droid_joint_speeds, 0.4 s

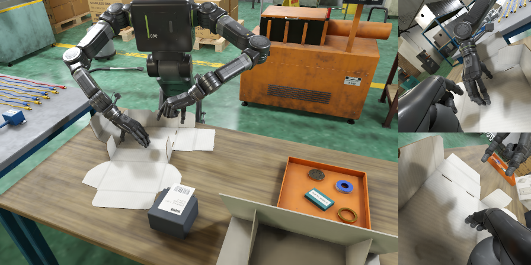R joints 66 27 -83 69 102 -49 -55, 520 -54 14, 3 4 -100, 13 99 5, 96, tips 15 -14 122, 21 106 124, 4 106 125, -12 106 122, -28 104 102. L joints 68 49 -80 91 116 -36 -51, 505 108 121, 11 -33 -94, -33 88 -34, 61, tips 15 5 125, 15 -98 125, 6 -44 74, -10 -40 66, -21 -39 60. Torso joints 305. Base. Camera 1489 363 778, -80 -11 -59, -11 99 -4

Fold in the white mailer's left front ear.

[0.00, 0.00, 0.00, 0.01, 0.00, 0.00, 0.00, 0.06, 0.000, 0.000, 0.000, 0.000, 0.000, 0.000, 0.000, 0.000, 0.000, 0.000, 0.000, 0.000, 0.000, 0.000, 0.000, -0.68, 0.56, 0.51, 0.59, 0.77, -0.03, -0.98, 0.37, 0.000, 0.000, 0.000, 0.000, 0.000, 0.000, 0.000, 0.000, 0.000, 0.000, 0.000, 0.000, 0.000, 0.000, 0.000, -0.001, 0.000, 0.000, 0.000]
